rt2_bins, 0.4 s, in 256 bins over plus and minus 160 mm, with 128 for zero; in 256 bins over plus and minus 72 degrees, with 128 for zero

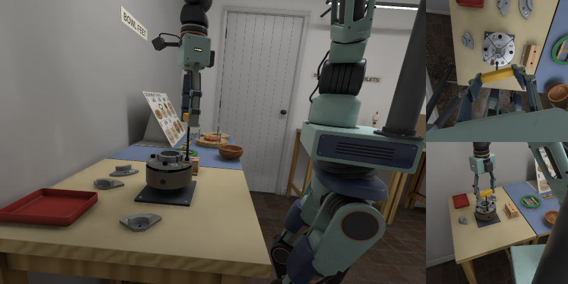R 412 248 215, 1 1 -100, 61 -79 0, 79. Base. Camera 201 704 268, 29 -93 -22, -95 -31 8

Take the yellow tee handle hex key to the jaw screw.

0 130 128 128 129 128 218 127 128 128 128
